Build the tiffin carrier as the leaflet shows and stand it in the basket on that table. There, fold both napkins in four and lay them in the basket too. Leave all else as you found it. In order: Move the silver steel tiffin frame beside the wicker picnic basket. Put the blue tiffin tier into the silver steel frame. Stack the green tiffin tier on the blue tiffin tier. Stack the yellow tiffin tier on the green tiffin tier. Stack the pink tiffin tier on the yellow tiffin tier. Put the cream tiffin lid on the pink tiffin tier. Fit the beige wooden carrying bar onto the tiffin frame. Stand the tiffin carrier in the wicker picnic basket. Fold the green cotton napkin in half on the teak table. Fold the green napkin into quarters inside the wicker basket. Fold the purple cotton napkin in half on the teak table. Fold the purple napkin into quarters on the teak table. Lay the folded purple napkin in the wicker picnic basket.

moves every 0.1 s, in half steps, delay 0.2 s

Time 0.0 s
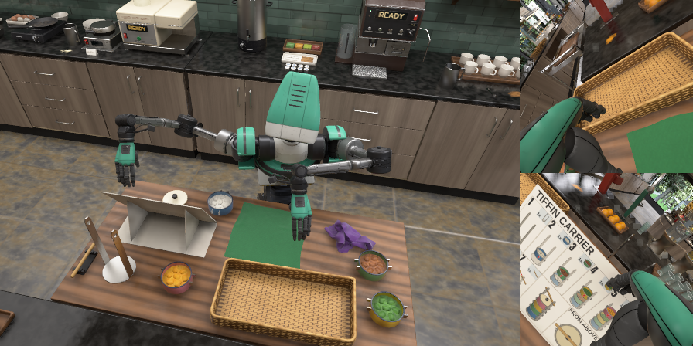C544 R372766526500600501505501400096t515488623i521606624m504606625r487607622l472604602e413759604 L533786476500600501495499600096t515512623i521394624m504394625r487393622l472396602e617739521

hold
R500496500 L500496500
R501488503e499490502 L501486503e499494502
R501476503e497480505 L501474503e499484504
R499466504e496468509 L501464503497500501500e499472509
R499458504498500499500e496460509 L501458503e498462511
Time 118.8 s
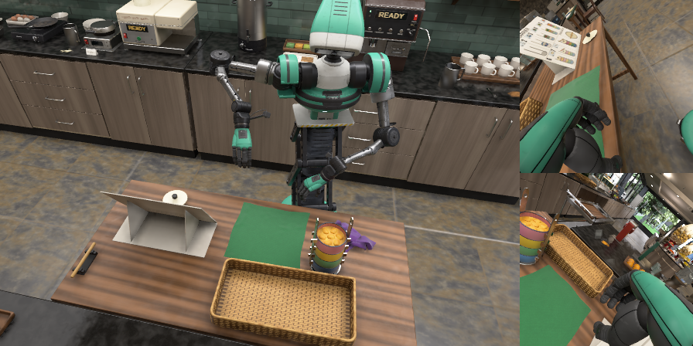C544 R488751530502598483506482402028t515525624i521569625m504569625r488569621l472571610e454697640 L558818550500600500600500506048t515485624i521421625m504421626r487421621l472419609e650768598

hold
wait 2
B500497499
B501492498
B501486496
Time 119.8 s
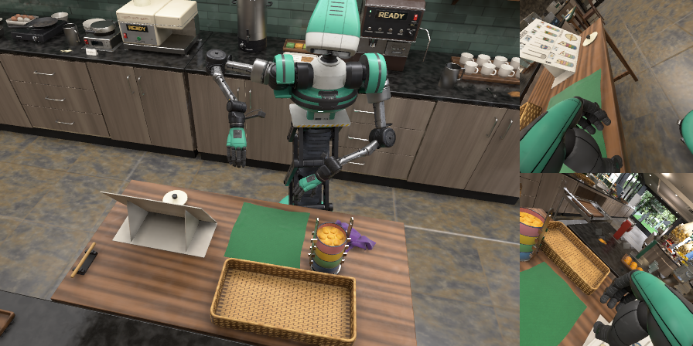C544 R479750530501598482505482402028t515525624i521569625m504569625r488569621l472571610e447697641 L550818550500600500600500505048t515485624i521421625m504421626r487421621l472419609e642768596

B504462490
B504458489
B504454487
B504451487
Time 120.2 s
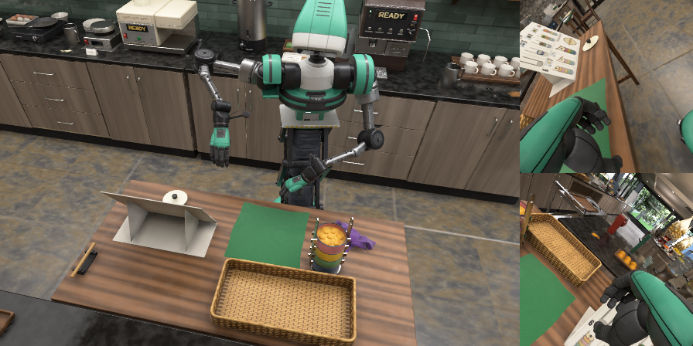C544 R461750531500598482502482402028t515525624i521569625m504569625r488569621l472571610e431697643 L532818548500600500600500502048t515485624i521421625m504421626r487421621l472419609e626768592

B504448486
B505445485
B505443485
B505442485
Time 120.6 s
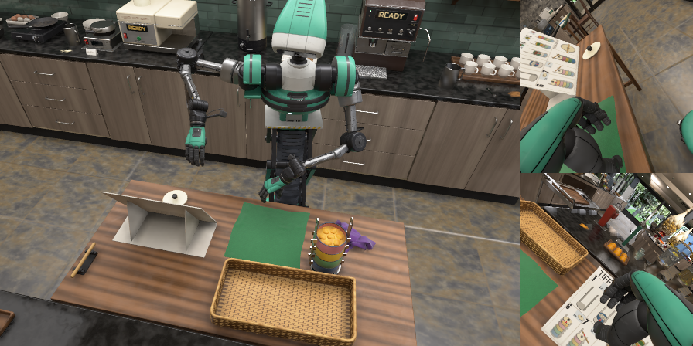C544 R435750533500598482498482402028t515525624i521569625m504569625r488569621l472571610e410697646 L507818547500600500600500498048t515485624i521421625m504421626r487421621l472419609e602768587

B505441484
B505440483
B505439483
B505439484
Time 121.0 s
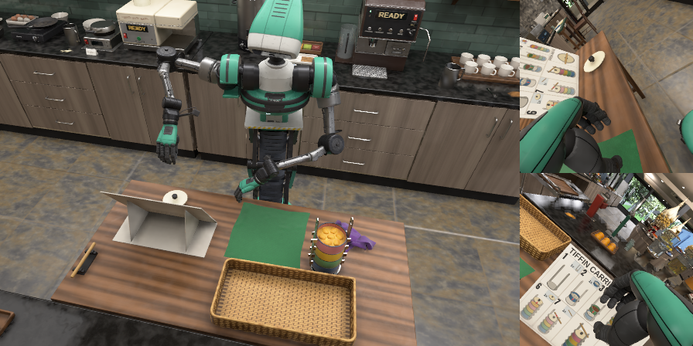C544 R406751536499598483493482402028t515525624i521569625m504569625r488569621l472571610e387697650 L478818547500600500600500493048t515485624i521421625m504421626r487421621l472419609e576768583

B505440484
B505442484
B505444485
B505446486
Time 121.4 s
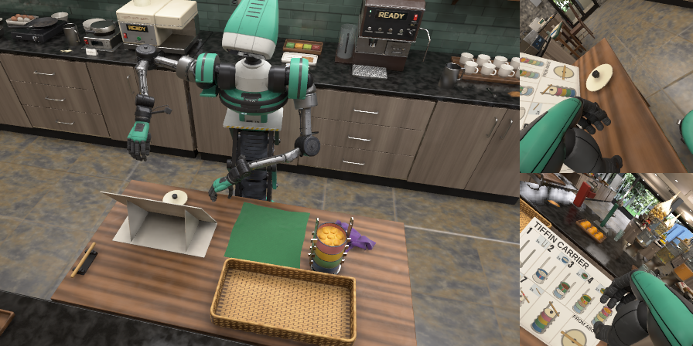C544 R376751541498598483489482402028t515525624i521569625m504569625r488569621l472571610e363697656 L449818548500600500599500489048t515485624i521421625m504421626r487421621l472419609e548768580

B505448486
B504451487
B504455488
B504459489
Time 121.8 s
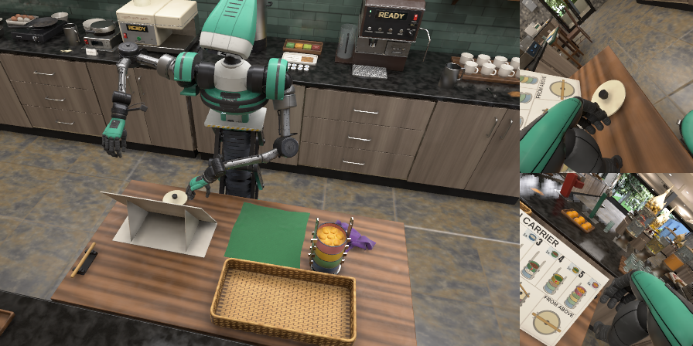C544 R351751546498598483485482403028t515525624i521569625m504569625r488569621l472571610e342697661 L424818551500600500599500485048t515485624i521421625m504421626r487421621l472419609e524768578

B503462490
B503467491
B503472492
B502477493
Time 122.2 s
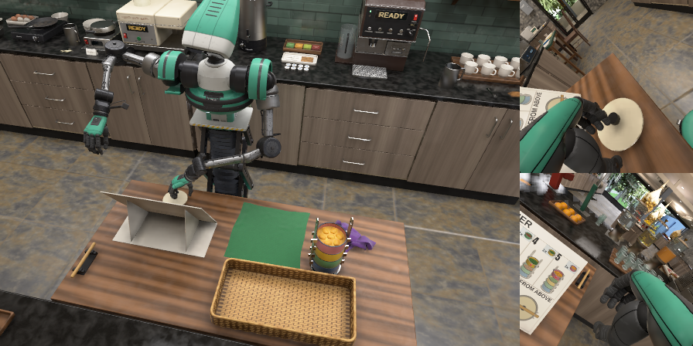C544 R332751550497598483482482403028t515525624i521569625m504569625r488569621l472571610e327697666 L406818553500600500598500482048t515485624i521421625m504421626r487421621l472419609e507768577

B501482495
B501487497
B501492498
hold
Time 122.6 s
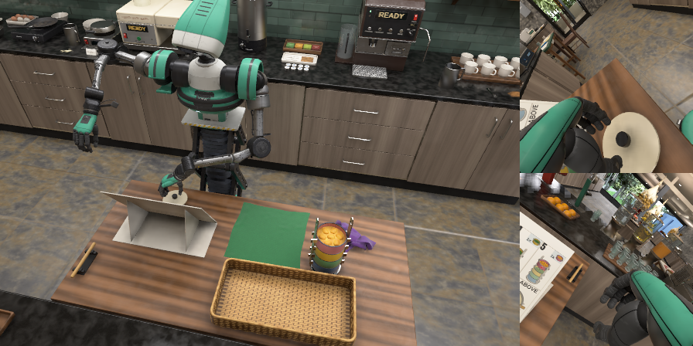C544 R323751553497598483480482404028t515525624i521569625m504569625r488569621l472571610e319697669 L396818555500600500598500480048t515485624i521421625m504421626r487421621l472419609e498768577

hold
hold
hold
hold
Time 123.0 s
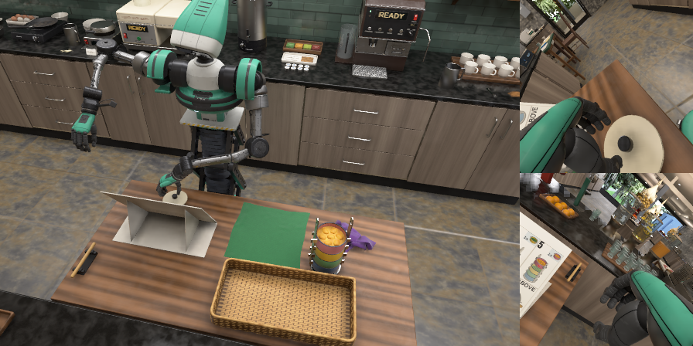C544 R323751553497598483480482404028t515525624i521569625m504569625r488569621l472571610e319697669 L396818555500600500598500480048t515485624i521421625m504421626r487421621l472419609e497768577

hold
L503516509
L507532514
L508542513
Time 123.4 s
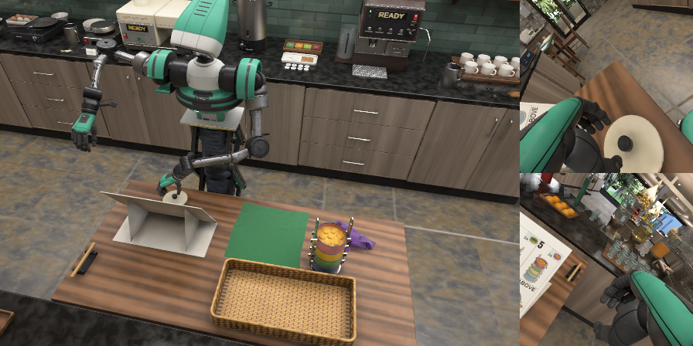C544 R322751553497598483480482404028t515525624i521569625m504569625r488569621l472571610e319697669 L396819555500600500598500480048t515485624i521421625m504421626r487421621l472419609e497769577

L504538505
L499524502
hold
L500500500
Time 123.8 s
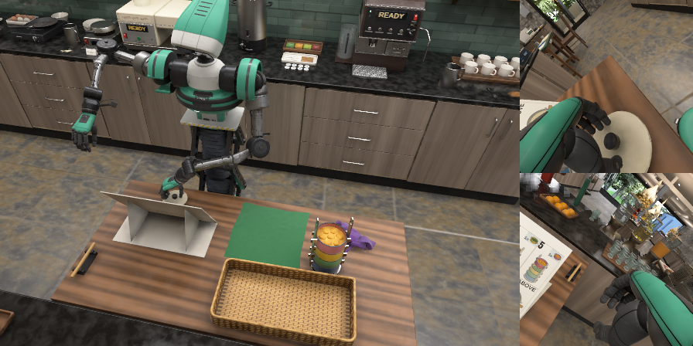C544 R323751553497598483480482404028t515525624i521569625m504569625r488569621l472571610e319697669 L397826557500600500598500480048t515485624i521421625m504421626r487421621l472419609e498770580

hold
hold
hold
Lt500495501i500505500m500505500r500505500l500505500
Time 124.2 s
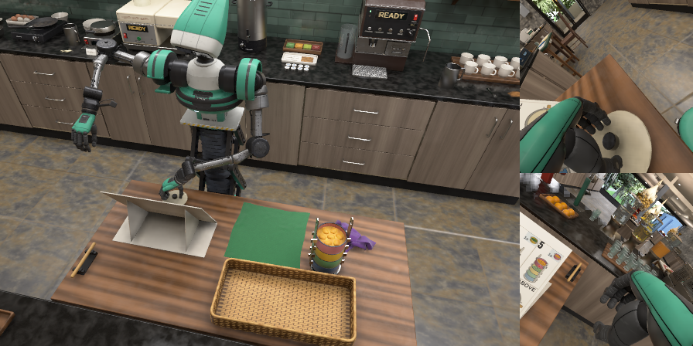C544 R323751553497598483480482404028t515525624i521569625m504569625r488569621l472571610e319697669 L397826557500600500598500480048t515485624i521421625m504421626r487421621l472419609e498770580

hold
Lt500495500i500505500m500505500r500505500l500505500
Lt500495500i500505500m500506500r500505500l500505500
Lt500495500i500505500m500506500r500505500l500505500
Li500505500m500506500r500505500l500505500
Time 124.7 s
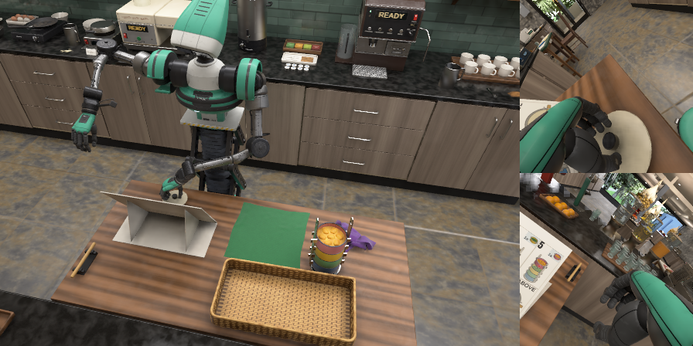C544 R322751553497598483480482404028t515525624i521569625m504569625r488569621l472571610e319697669 L397826557500600500598500480038t515480625i521427625m504427626r487426621l472425609e498770580

Lt500495500i500505500m500506500r500505500l500505500
Lt500495500i500505500m500506500r500505500l500505500
Lt500495500i500505500m500506500r500505500l500505500
Lt500501500i500505500m500506500r500505500l500505500
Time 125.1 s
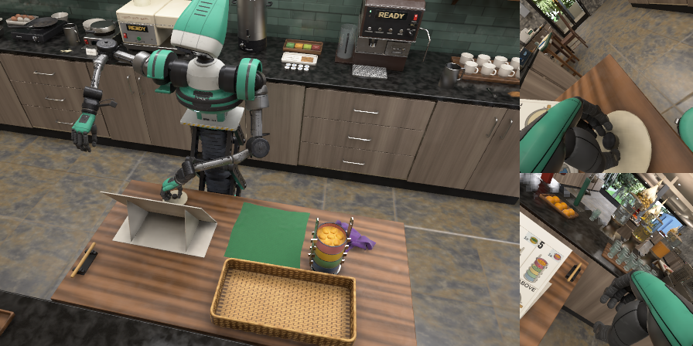C544 R322751553497598483480482404028t515525624i521569625m504569625r488569621l472571610e319697669 L397826557500600500598500480026t515475625i521433625m504434626r487433621l472431609e498770580

Li500501500m500506500r500505500l500505500
Lt501483495i499507498m500504498r500506500l500505500
Lt503467488i499514495m501505497l500504500
Lt502470490i499512496
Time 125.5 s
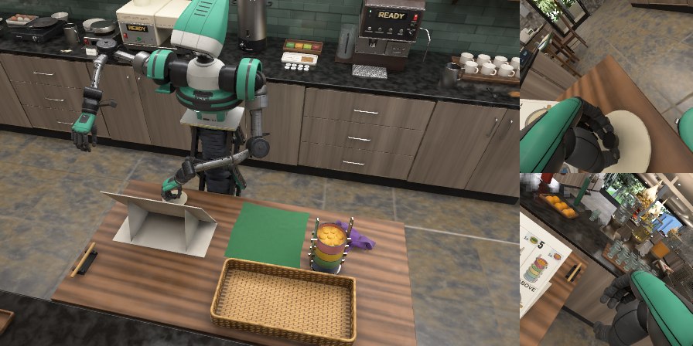C544 R322751553497598483480482404028t515525624i521569625m504569625r488569621l472571610e319697669 L397826557500600500598500480021t515475625i521437626m504440626r487439621l472437609e498770580

Li499515495m501507497
Lt503473489i499517494m500509496
Lt503472488
Lt503471488i499518493
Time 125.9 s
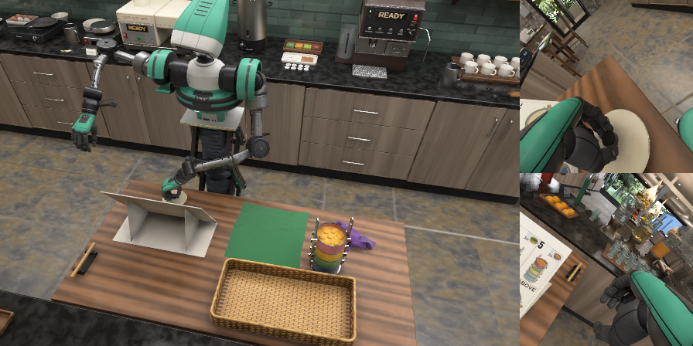C544 R322751553497598483480482404028t515525624i521569625m504569625r488569621l472571610e319697669 L397826557500600500598500480017t516469624i521436626m503438626r487443621l472441609e498770580

Li499519493
L500486500t503470487m501510495
L500460500
L498434499i499520492
L500416500t503469486
L500402500t504466484i499523491m501512495
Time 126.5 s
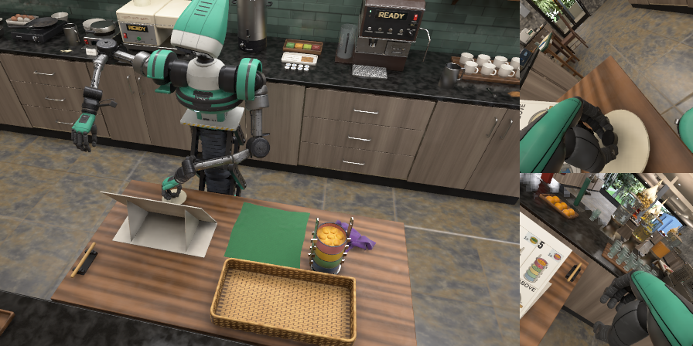C544 R322751553497598483480482404028t515525624i521569625m504569625r488569621l472571610e319697669 L397821557500600500598500480017t515469624i521436625m503438625r487443621l472441609e499769578

L500394500t504464482i500524490m501512494
L498388499
L499386502
L499384502t505465483m501513494
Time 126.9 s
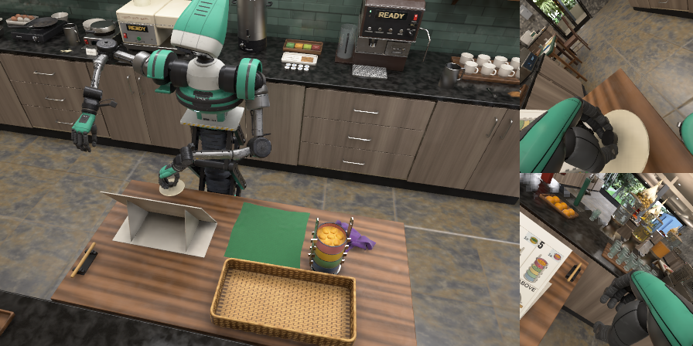C544 R322751553497598483480482404028t515525624i521569625m504569625r488569621l472571610e319697669 L397801557500600499598500480016t515468623i523435626m504438625r487443621l472441609e499765573

L500384500
L505384496502496501500
L514386493502494501500
L529394486501488498500t508466484i495524490m501514494
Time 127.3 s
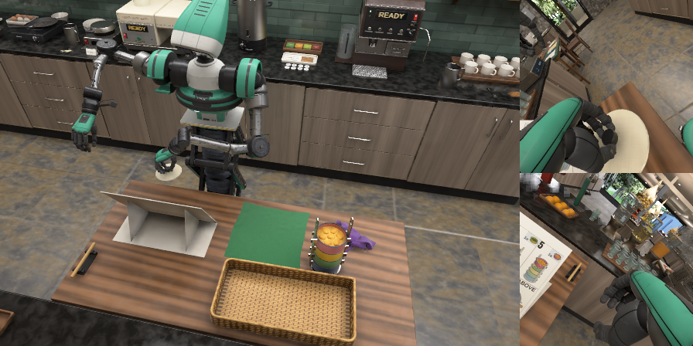C544 R322751553497598483480482404028t515525624i521569625m504569625r488569621l472571610e319697669 L397777557500600499598500480015t513467623i525436625m504437626r487443621l472441609e495760566

L547402477501482498500
L566418467500476500500
L581438459500470500500
L593458452501466498500
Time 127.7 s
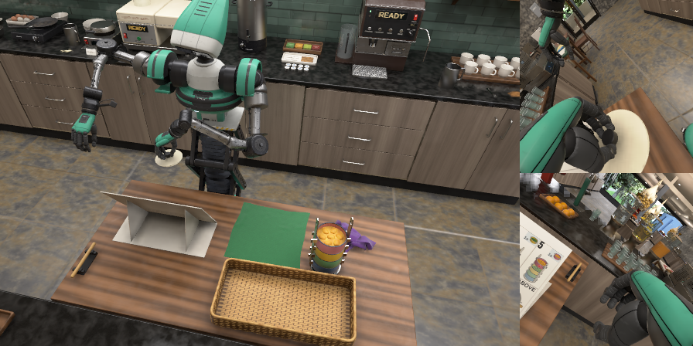C544 R322751553497598483480482404028t515525624i521569625m504569625r488569621l472571610e319697669 L404755553500600500600500491015t514467623i523436626m504438625r487443621l472441609e497754560

L600476449501464498500
L603490449500462500500e575502525
L602498446500460500500e575504532
L602500446501462498500t508466483i497525489e574500533
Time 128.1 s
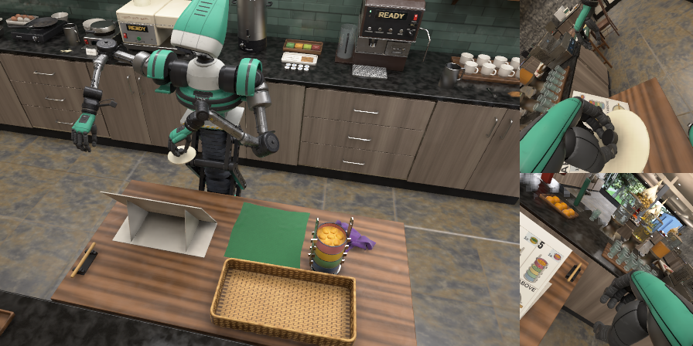C544 R322751553497598483480482404028t515525624i521569625m504569625r488569621l472571610e319697669 L423747543500600500599500515015t515467623i523435626m504438625r487443621l472441609e512752562

L604500447499462497500e571494534
L604500447499462497500
L602500446500462500500i492526488
L601500448500462500500
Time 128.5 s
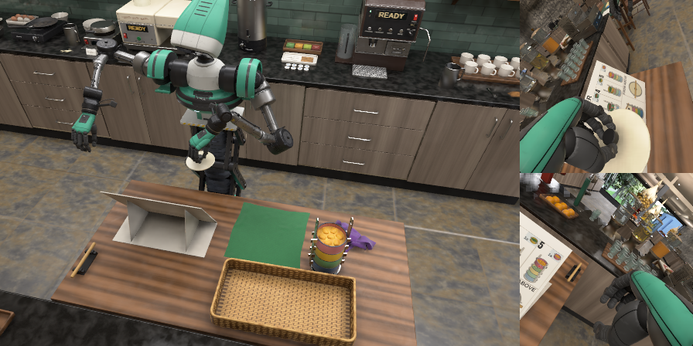C544 R322751553497598483480482404028t515525624i521569625m504569625r488569621l472571610e319697669 L445747532500600500591500542013t515467623i528437625m504441625r487443621l472441609e527752570

L603500449498460499500t508467484i491527488m501510495
L603498449499460497500
L601498448499462497500
L601498448500462500500
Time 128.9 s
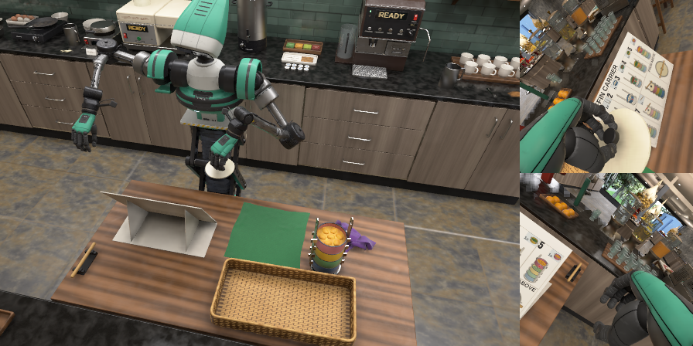C544 R322751553497598483480482404028t515525624i521569625m504569625r488569621l472571610e319697669 L466747520499600500575501566013t516466623i525435626m504441625r487443621l472441609e539749578

L601498448500462500500t500469485i499532486m501503498e525492524
L601498448498462499500t495470485m500499500
L601498448498462499500
L601498448499462497500t493470486
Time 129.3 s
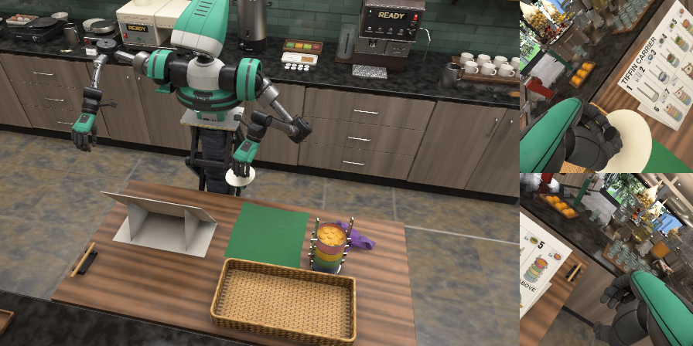C544 R322751553497598483480482404028t515525624i521569625m504569625r488569621l472571610e319697669 L487747509499600500555500584009t526464623i520432626m504448621r487443621l472441609e545747583

L601498448501462498500
L601498448500462500500
L601498448498462499500t495471485i499533485m501502499
L601498448498462499500
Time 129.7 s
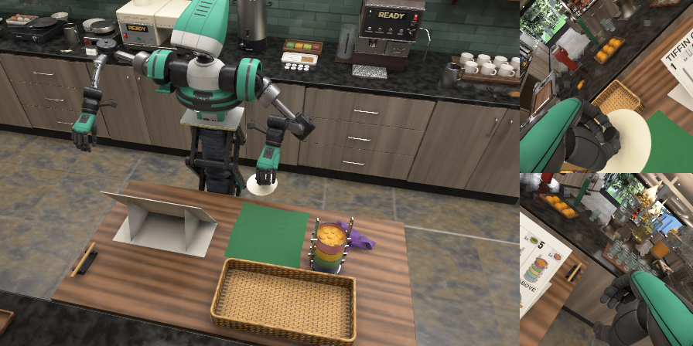C544 R322751553497598483480482404028t515525624i521569625m504569625r488569621l472571610e319697669 L508747498500600501530499595011t522465623i521431626m503445623r487443621l472441609e548744584

L601498448498460499500
L601500448498460499500t494471486
L601498448498462499500
L601498448498462499500
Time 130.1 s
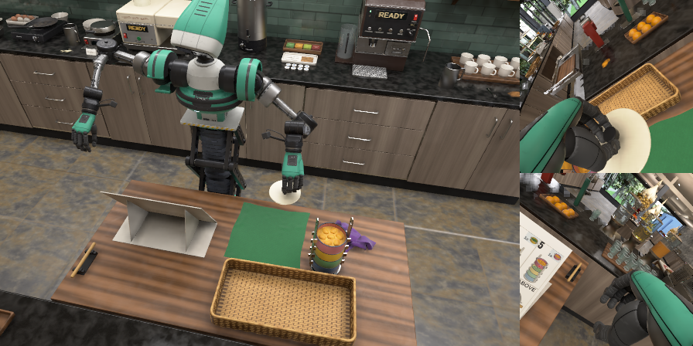C544 R323751553497598483480482404028t515525624i521569625m504569625r488569621l472571610e319697669 L529747487500600500502500600011t522464623i520431626m503445623r487443621l472441609e549740582

L602498446498462499500t492471486
L601498448498462499500
L597498450498462499500
L583498457498468499500
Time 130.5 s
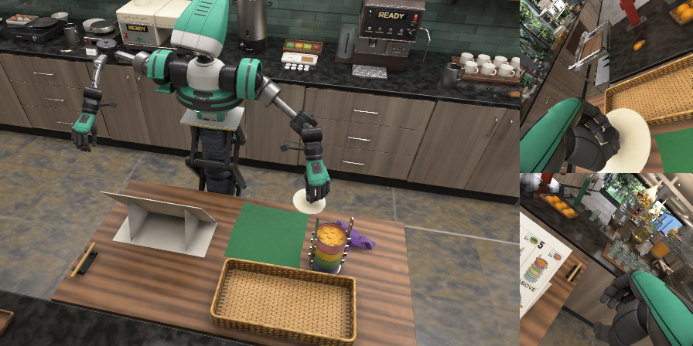C544 R323751553497598483480482404028t515525624i521569625m504569625r488569621l472571610e319697669 L551747476499600500475500597011t520464623i520431626m503445623r487443621l472441609e546734574

L561500467499476497500
L538498480499484497500t494471486m501502499
L514498490
L502498497
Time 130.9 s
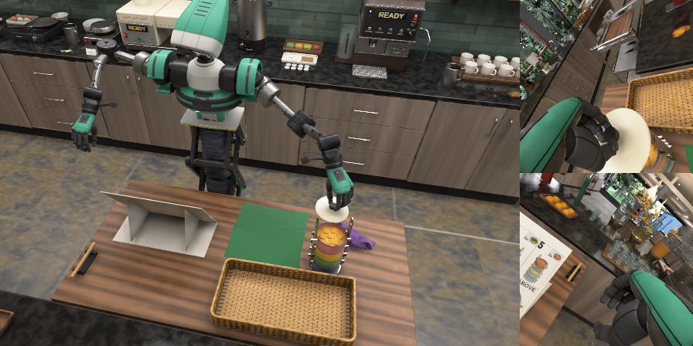C544 R323751553497598483480482404028t515525624i521569625m504569625r488569621l472571610e319697669 L566747468499600501455499589011t518464623i520431626m503445623r487443621l472441609e543729567

hold
Lt495471486i500533485m501502499
L500504500498500499500
L500516500495500497500
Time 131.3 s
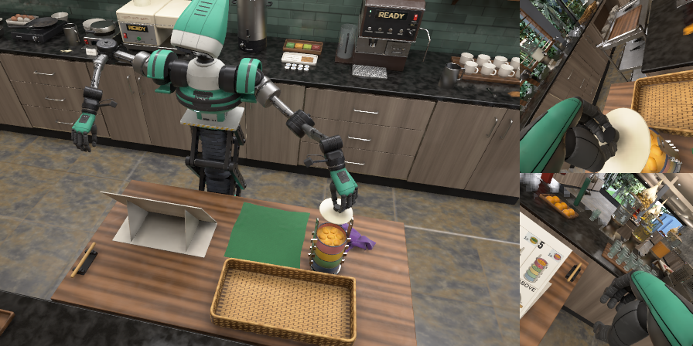C544 R322751553497598483480482404028t515525624i521569625m504569625r488569621l472571610e319697669 L567747467500600500454500589012t515465623i520432626m503444623r487443621l472441609e542729567

L500526500492500494500t503472487i498531486m502506498
L502530501490500493500t509473488m502509497
L502532501t514473489i498527488
L500536500497500498500t519473489i499524489m501508497
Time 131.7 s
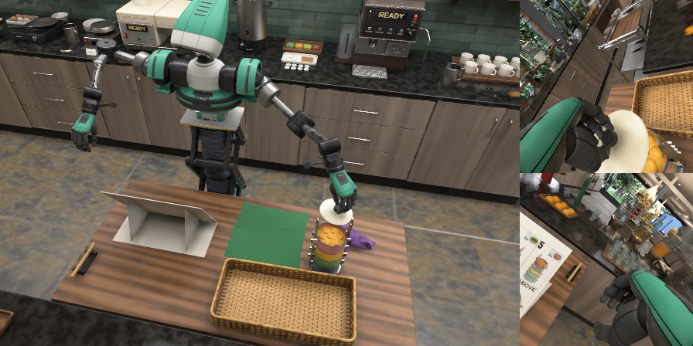C544 R322751553497598483480482404028t515525624i521569625m504569625r488569621l472571610e319697669 L568751467503600496454505589008t501463621i521438624m504440625r487443621l472441609e544733571

L498540499t520471488
L498540499
L500540500t519469486m500506497
L500540500
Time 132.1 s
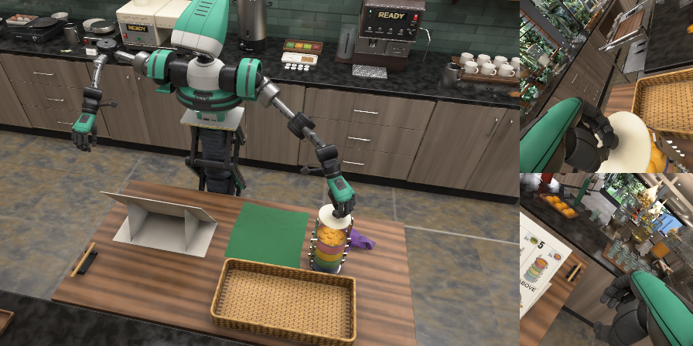C544 R323751553497598483480482404028t515525624i521569625m504569625r488569621l472571610e319697669 L568759467505600494454508588009t504465622i521439624m505442625r487443621l472441609e544736573

L500546500t518468485
L500554500
L500554500t516468485i499527487m500504498
L497548501
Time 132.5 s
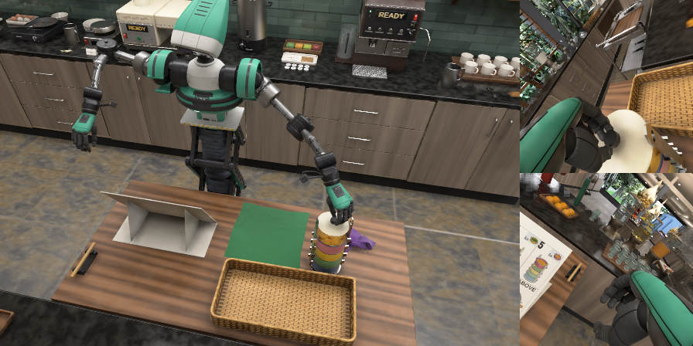C544 R323751553497598483480482404028t515525624i521569625m504569625r488569621l472571610e319697669 L568769467505600494454508588010t508465623i521437625m505443624r487443621l472441609e543739574

L496538499
L498536499t517469484i499528486m500505497l497499500
L499522497499500502500
L498518499t515469485i499531486m500506499r500501500l496500500
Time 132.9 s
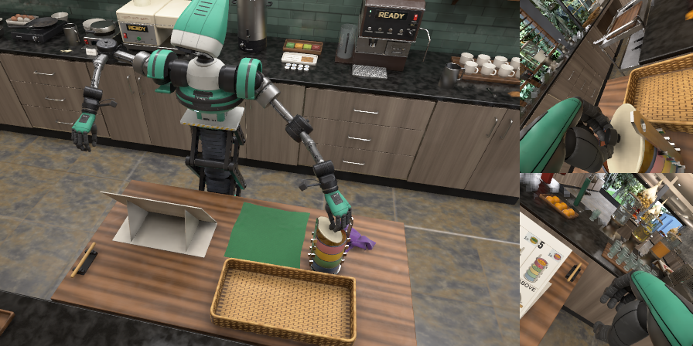C544 R322751553497598483480482404028t515525624i521569625m504569625r488569621l472571610e319697669 L568777467505600493454508588010t510465623i521437625m505443624r487443621l474441609e542742575

Lt511480491m500506498r500503500l494503500
Lt507485494i500522490
Lt508483493i500524489m500505498r500503500l493503500
Lt504491496i500512495m500501499r500501500l497499500
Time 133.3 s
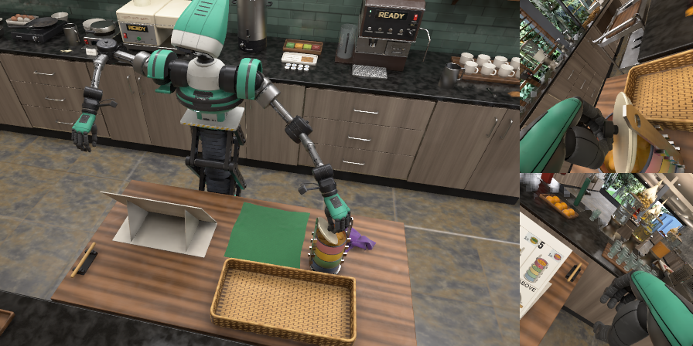C544 R323751553497598483480482404028t515525624i521569625m504569625r488569621l472571610e319697669 L568780467506600493454509588000t516454619i520445622m505449622r487444621l476444609e542742575

Lt500499499i500499500m500498501r500498500l499498500
Lt500500499i500499500m500497501r500497500l499497500
Lt500501499i500499499m500497500r500496500l500497500
L498500499t501502499i500499499m500497500r500496500l500497500
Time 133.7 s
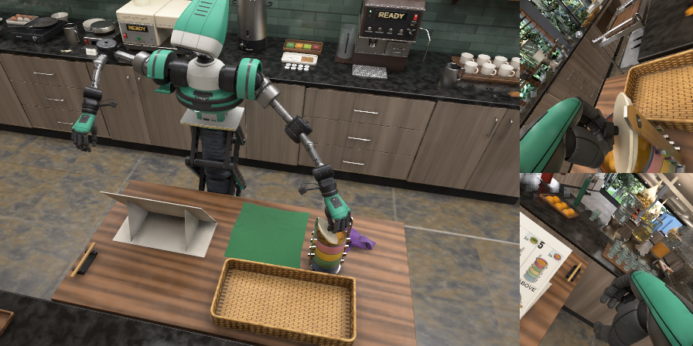C544 R323751553497598483480482404028t515525624i521569625m504569625r488569621l472571610e319697669 L568780467505600493454508588000t516455620i520443623m505449622r487445621l476445608e542742575

Lt501503500i500498500m500497500r500496500l500497500
Lt500514503i500488502m500486502r500487500l499490501
Lt499526505i501481503m500484502l498483501
Lt500531504m500484502r501489500l498485501
